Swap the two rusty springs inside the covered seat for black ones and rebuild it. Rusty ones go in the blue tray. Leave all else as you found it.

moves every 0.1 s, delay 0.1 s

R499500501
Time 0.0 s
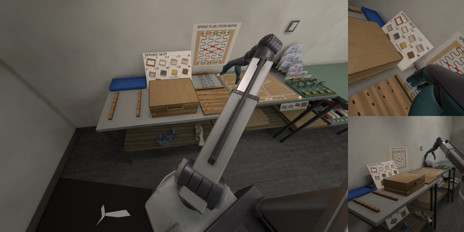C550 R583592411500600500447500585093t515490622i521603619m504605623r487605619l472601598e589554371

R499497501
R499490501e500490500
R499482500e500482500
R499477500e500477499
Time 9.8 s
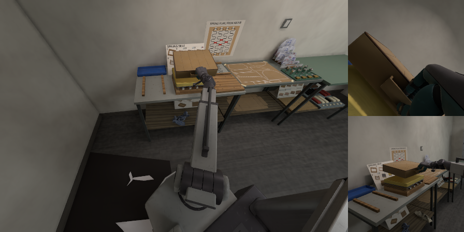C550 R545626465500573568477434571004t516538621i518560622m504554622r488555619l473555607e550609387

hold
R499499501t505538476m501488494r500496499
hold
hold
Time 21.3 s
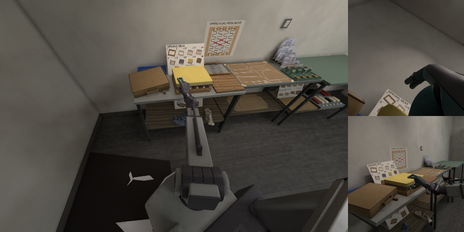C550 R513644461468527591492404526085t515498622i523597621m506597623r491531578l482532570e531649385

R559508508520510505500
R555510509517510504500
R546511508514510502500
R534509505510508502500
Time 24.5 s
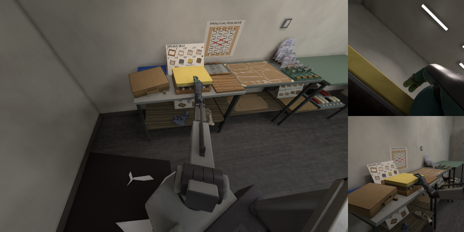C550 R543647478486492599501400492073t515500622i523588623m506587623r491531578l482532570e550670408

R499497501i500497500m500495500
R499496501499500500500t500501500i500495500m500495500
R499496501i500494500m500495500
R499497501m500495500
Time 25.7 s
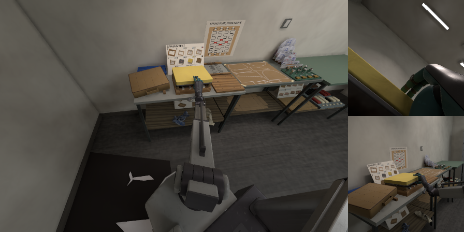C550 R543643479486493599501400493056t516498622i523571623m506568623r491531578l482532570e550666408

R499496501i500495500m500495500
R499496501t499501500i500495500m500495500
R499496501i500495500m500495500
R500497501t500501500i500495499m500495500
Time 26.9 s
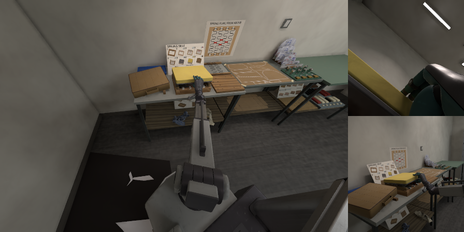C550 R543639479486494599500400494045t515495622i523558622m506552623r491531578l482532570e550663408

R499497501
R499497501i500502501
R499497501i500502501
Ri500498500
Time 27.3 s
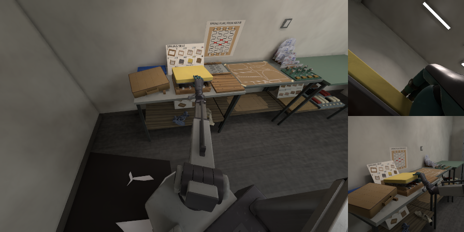C550 R543638479486494599501400494045t515495622i523557622m506552623r491531578l482532570e550662409

hold
R499499501i500496499
Rt500503501i500501500m500499500
Rt500514502i499496499m500494497r500500498l501500499
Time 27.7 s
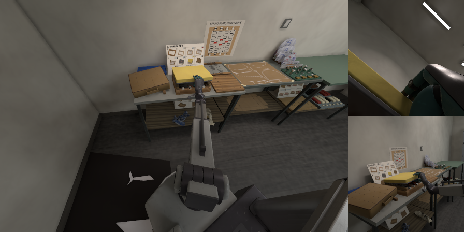C550 R543638479486493599501400494043t515495622i523554621m506552623r491531578l482532570e550662409

Rt501531500i498490496m499487493r500499496l501499496
Rt502546494i496482492m498479487r500499496l502499496
Rt502546491i496481491m497477484r500499496l502499496
Rt503549487i494478489m497472483r500499496l502500496
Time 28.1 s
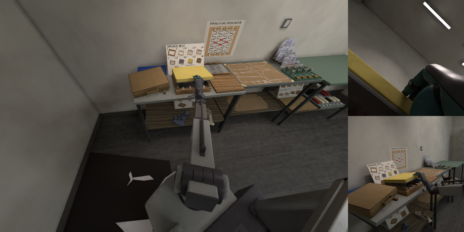C550 R543638479486494599500400494034t516503624i524552620m505551623r491530575l483531567e550661409

R500499500t503548485i492476487r500499496l501499496
Rr500499496l501499496
Rr500499496l501499496
Ri491478488r500499496
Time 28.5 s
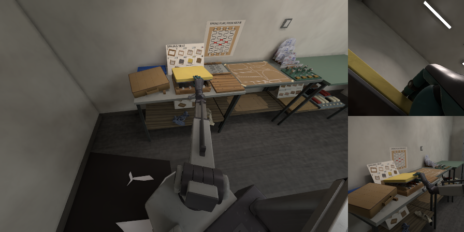C550 R543638479487495599500400495031t516504624i525551620m507550624r492529571l484530561e550661408

Rm495474482r500499496l500500498
Ri491478488r500499496
R499497500503500500500r500500496l500501499
R499495500505500501500l500501499
R496493499507500501500r500500497
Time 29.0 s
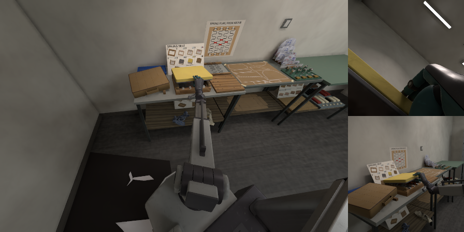C550 R543638479487494599500400494031t516504624i525551620m507550624r492528567l483530558e550661408

R489491497508500501500r500500497
R478493494508500501500m495473481
R466496490r500501498
R456500487r500501498
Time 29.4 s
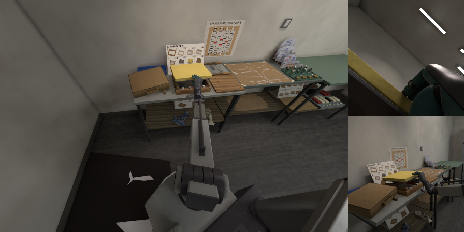C550 R539635478487486598502401486031t516504624i525551620m507550624r492528565l483531557e546662409

R449501485503500501500
R446502485
R445502484
R445501484503499500500
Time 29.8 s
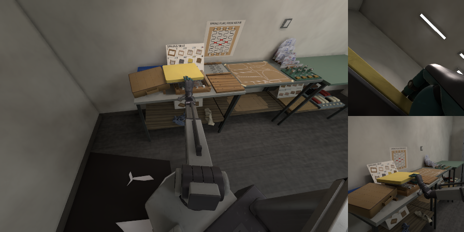C550 R519635472488484598503401484031t516504624i525551620m507550624r492529564l483531557e529663404

R446501484
R445501485503500500500
R445501484503500500500t502547485
R446501484
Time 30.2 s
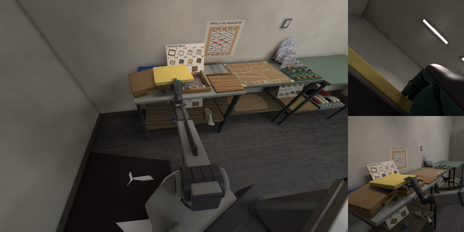C550 R496636465488483598503401483031t516504624i525551620m507550624r492529564l483531557e510664398

R446502484
R446502485503499500500
R446501485
R449501485503500500500i491479488
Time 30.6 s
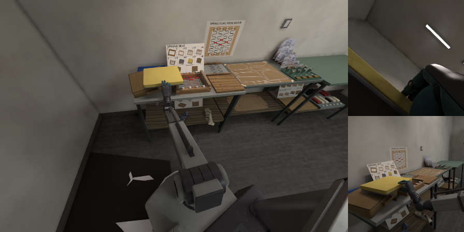C550 R471637457488482597502402482031t516504624i525551620m507550624r492529564l483531557e486665391

R453501486
R462503489i492479489
R473507493
R485512496
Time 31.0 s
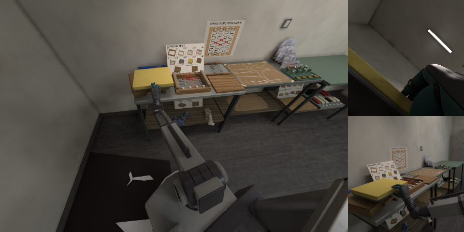C550 R453639451488481597502402481031t517504624i525551620m507550624r492529564l483531557e472667388

R494514499
R499513500
R500511501
R500507501502500501500
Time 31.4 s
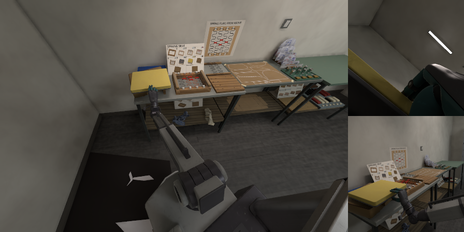C550 R450644451488480597502402480031t515504624i524551620m507550624r492529564l483531557e470672388

Ri493480490
hold
Rt505546486
Rt505547485
Rt502526497i496490496m498485492r500500499
R501500501t499500500i499500500m499500500r500500499l499500500
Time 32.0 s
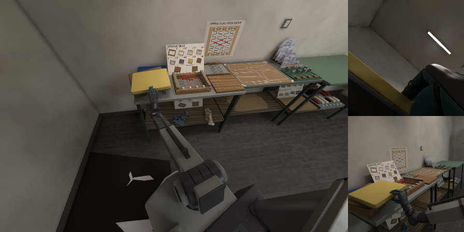C550 R450646451488479597503402480031t514504624i524550620m507550624r492529564l483531557e470673388

R501501501t500499500i501500500m500501500r499500500l499500500
R500502501i501501501r499500500l501500500
R500502501t501502499m501501499r500500501l501500500
Rt500502499i500501500r501500500
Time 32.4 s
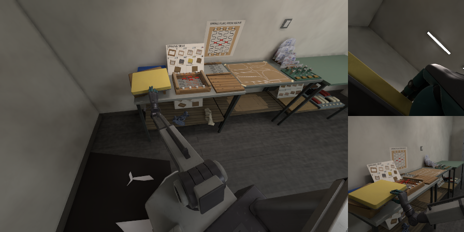C550 R450646451488479597503402479038t514500624i524552620m507553625r492529565l483531556e470674388

R500501500t501510499i500510503m500512500r500501504l500501504
Rt501516498i499520503m499518498r500501506l500501506
Rt501518497i499519502m499520498l500501510
Rt500512496i500516500r500500506l500500506
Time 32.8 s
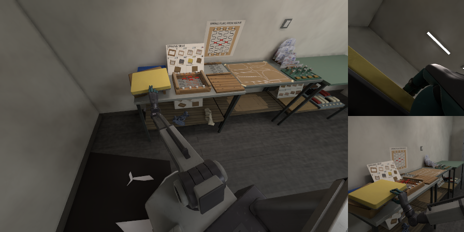C550 R450647451488479597503402479042t515509623i524567623m507567624r492530569l482532561e470675388

Rt500505498i500514499m500509500r499500505
Rt500498499i500515498m500508500r499500504l500500505
Rt500491500i499511498m500509500r499501503
Rt500486500i500506499m500510500r500501502
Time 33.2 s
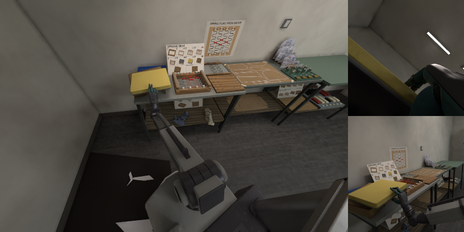C550 R450647451488479597503402479055t515513621i524586623m506580623r491530576l482531567e470675388

Rt500486500i500503499m500509500r500501501l500501502
Rt500489500i500501500r500501501l500501502
R501500499t499491500i500503500m500505500
R501501496t499491500i500505499m500506500
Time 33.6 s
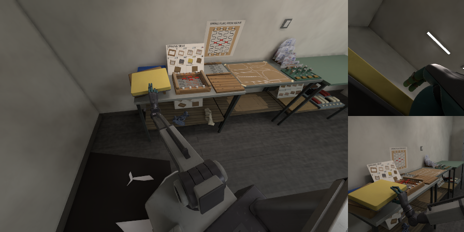C550 R450647451488479597503402479079t515496621i523590622m506590623r491531578l482532570e470675388

R502503490t500496500
R502503483t500502501
R503502478t500506501
R504501475
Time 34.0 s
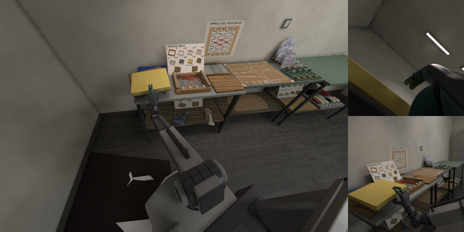C550 R452648444488479597503402479087t515493622i523595622m506595623r491532579l482532570e471675382

R503500477t500504500
R502500483t500503500
R501500491t500503500
Rt500503500
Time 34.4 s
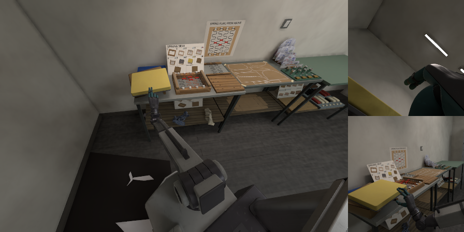C550 R453648436488479597503402479083t515497622i523595622m506595623r491532579l482532570e473675375

Rt500503500
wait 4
R501500500
hold
hold
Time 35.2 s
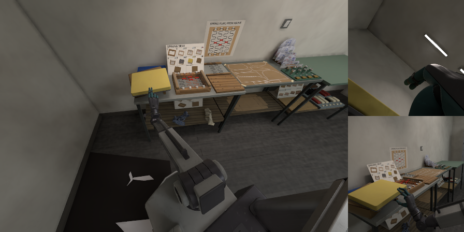C550 R453648436488479597503402479080t515500622i523595622m506595623r491532579l482532570e473674374

hold
Rm500499500
Rt500498500i498503499m499488500
Rt500494500i495506498m498468493
Rt500491500i493507497m499454478
Rt500492500i494506498m501457471
